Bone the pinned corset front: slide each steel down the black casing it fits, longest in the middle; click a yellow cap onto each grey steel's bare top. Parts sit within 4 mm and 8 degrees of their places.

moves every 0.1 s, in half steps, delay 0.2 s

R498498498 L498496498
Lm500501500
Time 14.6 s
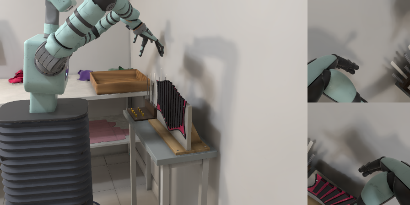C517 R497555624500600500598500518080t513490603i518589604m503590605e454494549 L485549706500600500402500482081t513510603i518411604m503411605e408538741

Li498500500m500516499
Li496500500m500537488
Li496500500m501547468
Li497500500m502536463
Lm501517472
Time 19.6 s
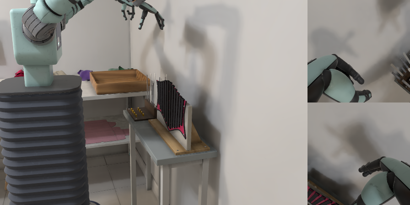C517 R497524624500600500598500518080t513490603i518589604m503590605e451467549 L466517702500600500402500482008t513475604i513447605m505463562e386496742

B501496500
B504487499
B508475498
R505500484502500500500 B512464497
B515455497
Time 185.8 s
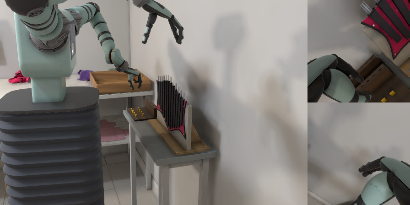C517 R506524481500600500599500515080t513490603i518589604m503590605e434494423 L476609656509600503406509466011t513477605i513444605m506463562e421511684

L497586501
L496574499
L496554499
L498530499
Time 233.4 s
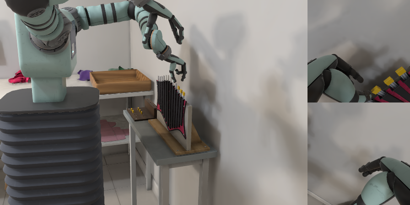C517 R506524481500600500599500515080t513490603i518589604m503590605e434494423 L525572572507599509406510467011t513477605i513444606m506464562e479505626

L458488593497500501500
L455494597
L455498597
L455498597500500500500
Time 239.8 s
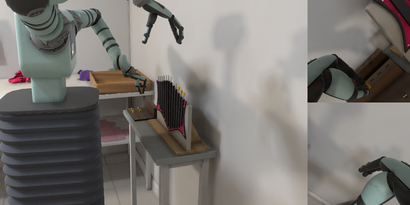C517 R506524481500600500599500515080t513490603i518589604m503590605e434494423 L484607665509600503406509466000t512469605i514455606m506463556e417512685

L520406453502500501500
L524412444
L528422434
L533432428e551480486
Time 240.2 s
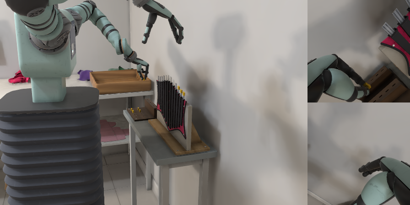C517 R506524481500600500599500515080t513490603i518589604m503590605e434494423 L488587655508600504406509466000t512469605i514455606m506463556e414504684

L536442420502500501500
L537452414
L538462410
L539472408
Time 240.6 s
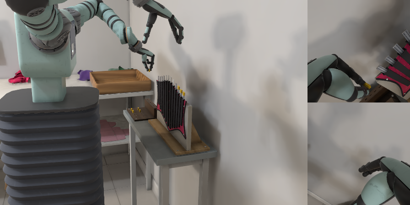C517 R506524481500600500599500515080t513490603i518589604m503590605e434494423 L496574638508600505406509466000t512469605i514455606m506463556e429501681

L542480405
L540486404503500499500e600492436
L540492404e594492427
L540496404e586498418
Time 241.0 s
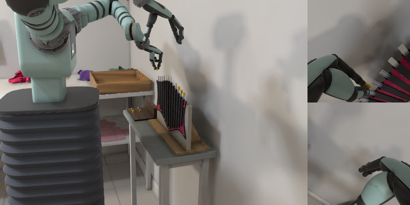C517 R506524481500600500599500514080t513490603i518589604m503590605e434493423 L506570617507600506406509466000t512469605i514455606m506463556e451500669

L540498404
L540496406
L540498406500502500500t502492498i501507498
L538498410
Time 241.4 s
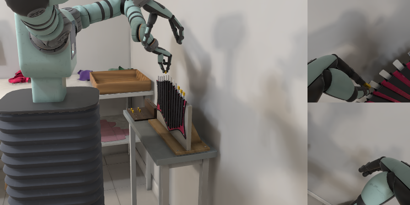C517 R506524481500600500599500515080t513490603i518589604m503590605e434494423 L516570596507600507406509466000t512469605i514455606m506463556e468500650

L531502427501500498500
L523508445
L510514471
L503514492
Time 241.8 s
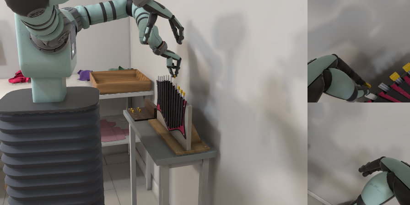C517 R506524481500600500599500514080t513490603i518589604m503590605e434494423 L523571578507599508406509466000t513469605i514455606m506463556e476502634

L499508502
hold
hold
hold
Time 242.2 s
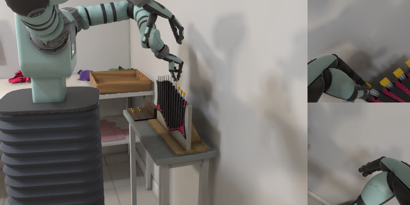C517 R506524481500600500599500515080t513490603i518589604m503590605e434494423 L524574577507599508406509466000t513469605i514455606m506463556e477504632

L498504503
L497510505
L497510505
L498508503
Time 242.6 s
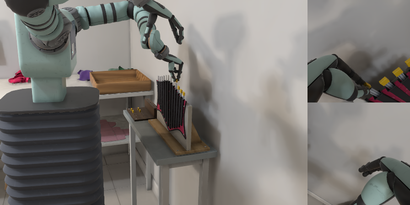C517 R506524481500600500599500515080t513490603i518589604m503590605e434494423 L524575577507599508406509467000t513469605i514455606m506463556e477505632

L498504503
L496500502
hold
hold
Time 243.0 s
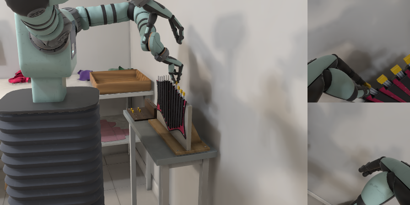C517 R506524481500600500599500515080t513490603i518589604m503590605e434494423 L524577577507599508406509466000t513469605i514455606m506463556e477506632

hold
hold
L498498503
L497498505
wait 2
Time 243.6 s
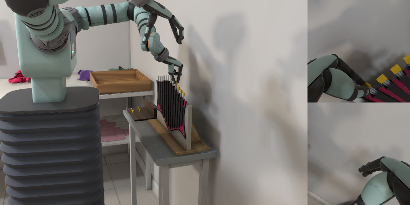C517 R506524481500600500599500515080t513490603i518589604m503590605e434494423 L524577578507599508406509467000t513469605i514455606m506463556e477506632

hold
L497500501t502484494i503516494
L497504501t503474488i505526487
L498506503t505465480i508534479m500499499
L498504503m500499498
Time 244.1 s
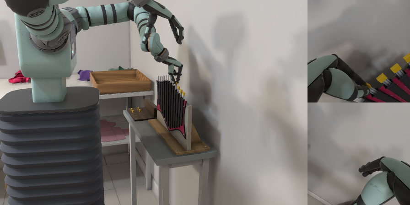C517 R506524481500600500599500515080t513490603i518589604m503590605e434494423 L523577578507599508406509467000t513468605i514456606m506463556e477506633

L498506503t506465480
L498510503t506466480i508533479m500500498
L496512502
L498514503
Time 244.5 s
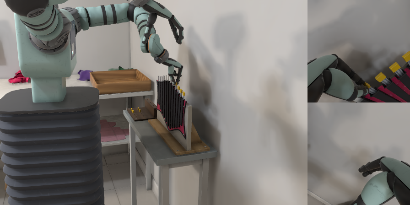C517 R506524481500600500599500515080t513490603i518589604m503590605e434494423 L523578578508599508406510467000t512467604i514456606m506462554e478507633

hold
hold
L498502503
L498494503
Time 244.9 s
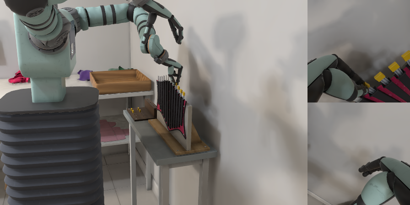C517 R506524481500600500599500515080t513490603i518589604m503590605e434493423 L523579578508599508406510467000t512467604i514456606m506463553e478507633

L499494502
hold
hold
L497492501t506469483i507531481
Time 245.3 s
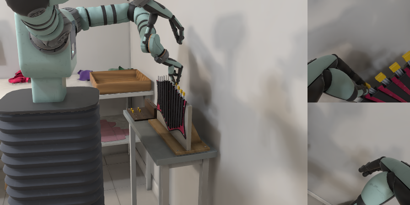C517 R506524481500600500599500515080t513490603i518589604m503590605e434494423 L524578578507599508406509467000t512467604i514456606m506463553e478507633

L497486501t505475488i505525487
L499480502t505480492i504520491
L499476502t504484494i503517493
L497476501t503486495i502514495
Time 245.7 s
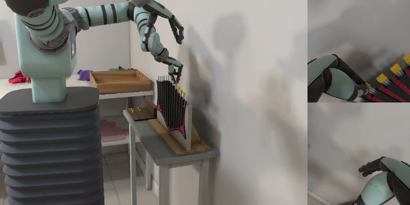C517 R506524481500600500599500515080t513490603i518589604m503590605e434494423 L524576578507599508406509467000t513468605i514456606m506463553e477505633

L497480501t503487496i502512496
L497486501t503488496i502510496
Lt502489496i501509497
hold
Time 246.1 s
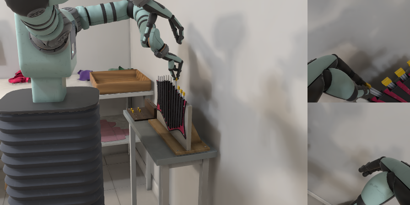C517 R506524481500600500599500515080t513490603i518589604m503590605e434494423 L524572577507599508406509467000t513469605i514456606m506463553e477503633

L498498503t501490497i501509497
Lt501491497i501508497m500500501
L498504503
L498512503
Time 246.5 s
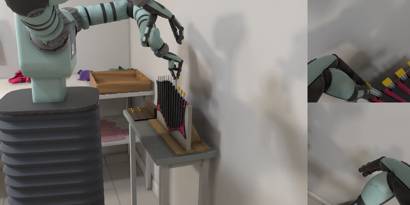C517 R506524481500600500599500515080t513490603i518589604m503590605e434494423 L524572578507599508406509467000t513469605i514455606m506463553e477503633

L499518502i501506498m500500501
L499520502
L498518503t502490497m500500501
L498514503t501493498i500504499
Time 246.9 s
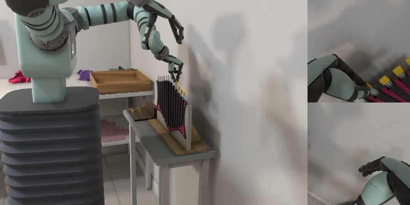C517 R506524481500600500599500515080t513490603i518589604m503590605e434494423 L524576578507599508406509466000t513470605i514457605m506463554e477506633

L498506503t500497500i500501500
Lt500501500i500499500m500500499
Lt500501500i500499500
Lt500502499i500498500
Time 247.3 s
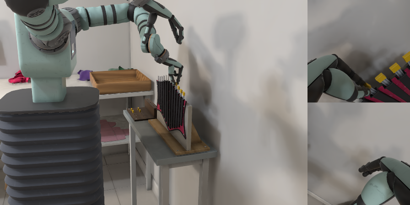C517 R506524481500600500599500515080t513490603i518589604m503590605e434494423 L524578578507599508406509467000t513470605i514456606m506463555e478507633

Lt500502500i499497501
Lt500504499i498491500m500500502
Lt500509499i498484499m500501505
Lt500506499i499488499m500500505
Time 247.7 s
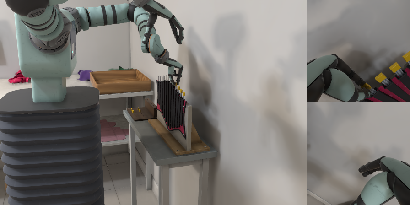C517 R506524481500600500599500515080t513490603i518589604m503590605e434494423 L524579578507599508406509466003t513474605i514454606m506463554e478507633

Lt500502500i500494500m500500502
Lt500498500m500500502
L497484501
L497472501
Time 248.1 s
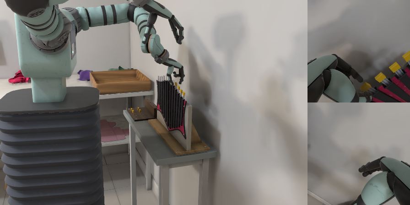C517 R506524481500600500599500515080t513490603i518589604m503590605e434494423 L524578578507599508406509467013t513479605i513443606m506463559e478507633

L497464505m500500502
L492460512
L480466532m500500502
L467478555
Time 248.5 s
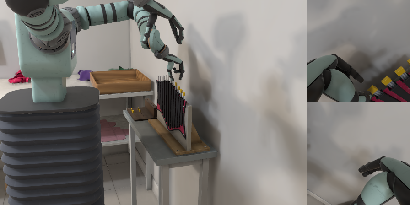C517 R506524481500600500599500515080t513490603i518589604m503590605e434494423 L524573578507599508406509467011t513477604i513444606m506464561e477504633

L457488577
L449496591497500501500
L446500596
L446498596
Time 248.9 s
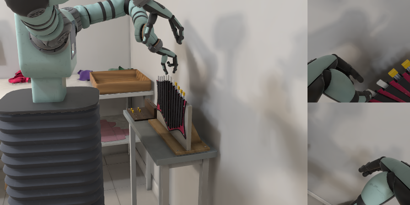C517 R506524481500600500599500515080t513490603i518589604m503590605e434494423 L515569594508599506406510467011t513477604i513444606m506464562e468499650

L447498595
L447498595e414494579
L445500593e405492571
L445502593498500499500
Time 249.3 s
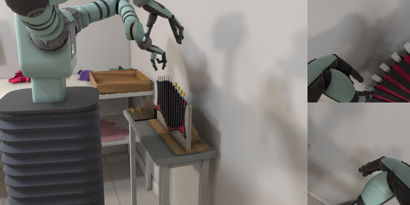C517 R506524481500600500599500515080t513490603i518589604m503590605e434494423 L504569615508600506406509467011t513477604i513444606m506464562e451499668

L447506595
L447508595499498502500
L446518592
L450526590500500500500
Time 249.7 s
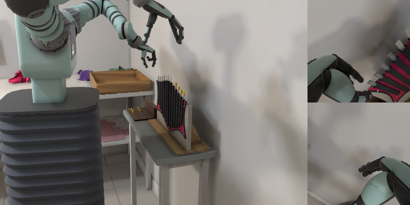C517 R506524481500600500599500515080t513490603i518589604m503590605e434494423 L492570635508600505406509467011t513477604i513444606m506464562e426499681

L452536584
L453544582
L458556575
L461566568497500501500
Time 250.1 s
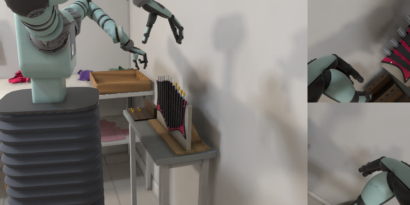C517 R506524481500600500599500515080t513490603i518589604m503590605e434494423 L481579654508600505406509467011t513477604i513444606m506464562e404500684

L466576559
L470584550
L477590540e539532507
L483594532e550542508
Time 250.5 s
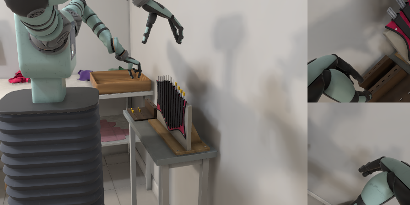C517 R506524481500600500599500515080t513490603i518589604m503590605e434494423 L474596668508600503406509467011t513477604i513444606m506464562e402503685

L487598523
L490600515
L494594508501498498500
L496582502
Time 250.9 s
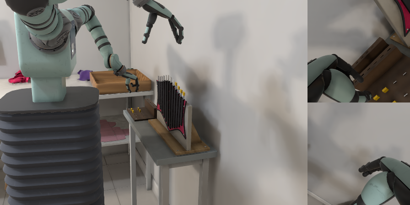C517 R506524481500600500599500515080t513490603i518589604m503590605e434493423 L471618673508600503406508467011t513477604i513444606m506464562e412514686

L497558501e528548495
L498534499e521530495
L499514497
hold
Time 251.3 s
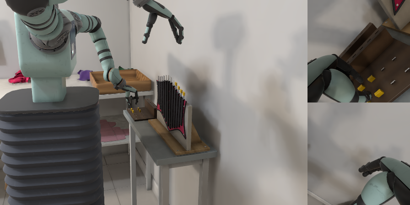C517 R506524482500600500599500515080t513490603i518589604m503590605e434494423 L471632674508600503406509466011t513477604i513444606m506464562e418524685

hold
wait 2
L500496500
L501496498
hold
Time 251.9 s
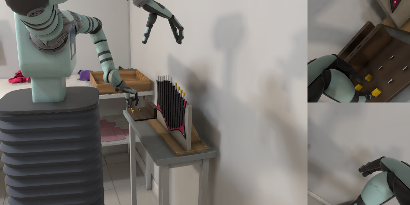C517 R506524481500600500599500515080t513490603i518589604m503590605e434494423 L471633674508600503406509466011t513477604i513444606m506464562e419526685

hold
hold
L498506499
L497516498
L497522498
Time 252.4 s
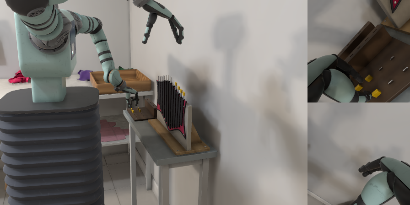C517 R506524481500600500599500515080t513490603i518589604m503590605e434494423 L471633673508600503406509466011t513477604i513444606m506464562e419527685

L498526499
L500524500
L498518499
L497508498
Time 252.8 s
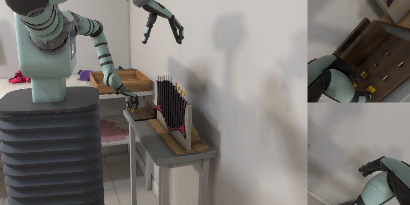C517 R506524481500600500599500515080t513490603i518589604m503590605e434494423 L471639673508600503406509466011t513477604i513444606m506464562e421532684

hold
hold
Lt500497500i500504500
Lt500495500i500506500
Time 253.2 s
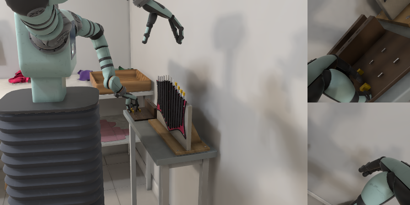C517 R506524481500600500599500515080t513490603i518589604m503590605e434494423 L471641673508600503406509466011t513477604i513444606m506464562e421533684

Li500506500
Lt500496500i501507500
Lt500496500i501506500
Lt500496500i501507499
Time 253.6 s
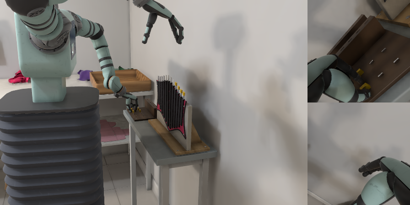C517 R506524481500600500599500515080t513490603i518589604m503590605e434494423 L471641673508600503406509466003t513472604i513450606m506464562e421533684

Lt500496500i501506499
Lt500499500i500502500
Lt500495498i500505498m500500499
Li500506498m500500497
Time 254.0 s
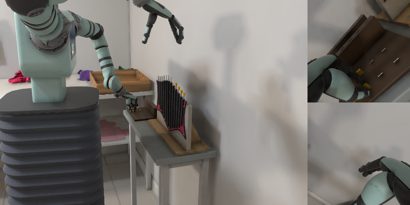C517 R506524481500600500599500515080t513490603i518589604m503590605e434494423 L471641673508600503406509466000t513470605i514455606m506463562e421533684

Lt500493498i501508498
Lm500500497
L500496500m500500497
L498486499t501493498i501506498
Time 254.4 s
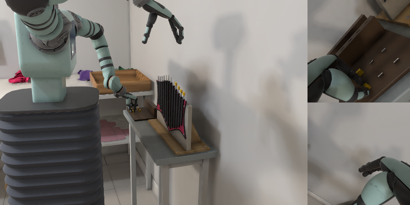C517 R506524481500600500599500515080t513490603i518589604m503590605e434494423 L471641673508600503406509466000t513470604i514456606m506463559e421533684

L498470499
L498446499e490456508
L498424499e482438509
L499408497e470428508
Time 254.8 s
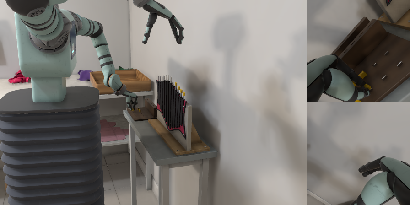C517 R506524482500600500599500515080t513490603i518589604m503590605e434494423 L471635673508600504406509466000t512471605i514457605m506463557e419528685

L502400494e461424504
L507398490e458428500
L510398485
L513402477497502501500
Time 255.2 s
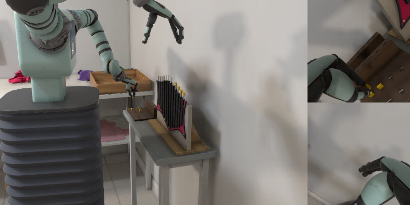C517 R506524481500600500599500515080t513490603i518589604m503590605e434493423 L472614672509600504406509466000t512471605i514457605m506463557e412512686

L520402470
L526408462498500499500
L531414456
L536422447
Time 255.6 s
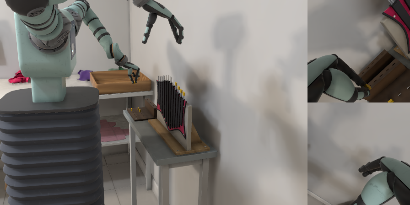C517 R506524481500600500599500515080t513490603i518589604m503590605e434494423 L475596667508600503406509466000t512471605i514457605m506463557e404503685

L542430439
L547440433497500501500
L550452428
L554462425498500499500e584494490
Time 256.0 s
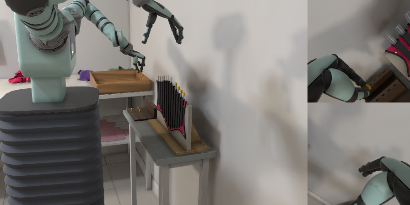C517 R506524481500600500599500515080t513490603i518589604m503590605e434494423 L485578653509600502406509466000t512471605i514457605m506463557e408500684

L555468421t502492498i501504499m500499499e595492483
L556476419498502499500e599494473
L556484419497502498500
L556488419497500498500
